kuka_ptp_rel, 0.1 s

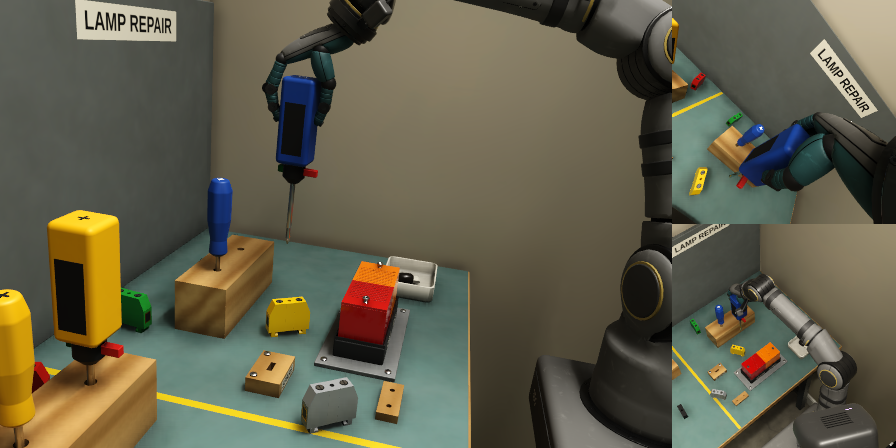R joints -111 -16 -103 78 -20 61 6, 529 -32 287, 1 0 -100, 100 0 1, 37, tips 13 14 104, 20 63 105, 6 64 105. Torso joints 478. Base. Camera 326 652 385, 19 -93 -32, -97 -23 9

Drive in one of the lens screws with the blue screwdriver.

PTP_REL {A1 -5.16, A2 8.22, A3 -11.55, A4 2.90, A5 11.61, A6 0.78, A7 -6.76}
GRIP(22.8)
